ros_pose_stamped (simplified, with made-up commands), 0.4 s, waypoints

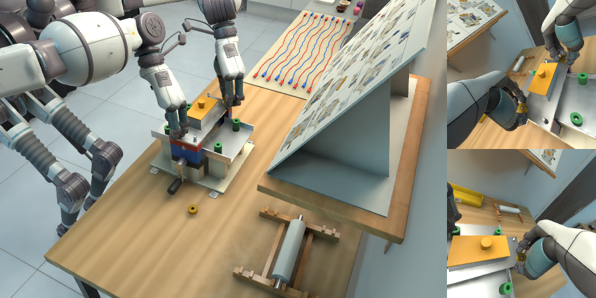R 666 -94 973, 0 -1 -100, 79 -62 0, 18, tips 22 40 153, 34 79 155, 8 78 154. L 731 96 971, -1 1 -100, -77 64 1, 20, tips 20 -41 152, 33 -87 155, 9 -76 153. Base. Camera 1121 -715 1607, -32 65 -68, 89 45 1
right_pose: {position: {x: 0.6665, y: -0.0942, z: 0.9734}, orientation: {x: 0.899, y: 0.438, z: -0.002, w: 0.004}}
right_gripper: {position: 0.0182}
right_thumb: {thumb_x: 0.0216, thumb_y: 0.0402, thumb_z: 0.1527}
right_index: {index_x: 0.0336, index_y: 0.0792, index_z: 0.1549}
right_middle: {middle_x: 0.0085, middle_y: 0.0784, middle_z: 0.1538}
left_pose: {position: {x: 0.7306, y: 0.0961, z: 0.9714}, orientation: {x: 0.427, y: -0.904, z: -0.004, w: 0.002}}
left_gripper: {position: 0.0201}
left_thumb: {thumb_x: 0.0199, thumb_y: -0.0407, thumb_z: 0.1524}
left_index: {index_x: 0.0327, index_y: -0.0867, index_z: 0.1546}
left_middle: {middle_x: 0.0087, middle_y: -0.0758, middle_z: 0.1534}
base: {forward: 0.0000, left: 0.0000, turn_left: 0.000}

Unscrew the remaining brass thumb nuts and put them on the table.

right_pose: {position: {x: 0.6657, y: -0.0962, z: 0.9737}, orientation: {x: 0.681, y: 0.732, z: 0.001, w: 0.005}}
right_gripper: {position: 0.0000}
right_thumb: {thumb_x: 0.0249, thumb_y: 0.0720, thumb_z: 0.1400}
right_index: {index_x: 0.0315, index_y: 0.0625, index_z: 0.1484}
right_middle: {middle_x: 0.0074, middle_y: 0.0629, middle_z: 0.1471}
left_pose: {position: {x: 0.7288, y: 0.0925, z: 0.9724}, orientation: {x: 0.728, y: -0.686, z: -0.006, w: 0.003}}
left_gripper: {position: 0.0000}
left_thumb: {thumb_x: 0.0257, thumb_y: -0.0789, thumb_z: 0.1350}
left_index: {index_x: 0.0310, index_y: -0.0622, index_z: 0.1476}
left_middle: {middle_x: 0.0074, middle_y: -0.0578, middle_z: 0.1453}
base: {forward: -0.0001, left: 0.0000, turn_left: 0.000}
